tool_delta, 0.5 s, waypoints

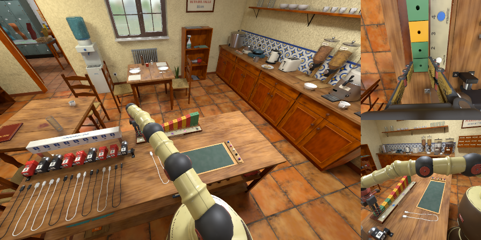R -365 886 774, 1 100 1, 25 1 -97, 39. Base. Camera 946, 0 69 73, 100 -1 0

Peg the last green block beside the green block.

R500501505500500500513 B500500500
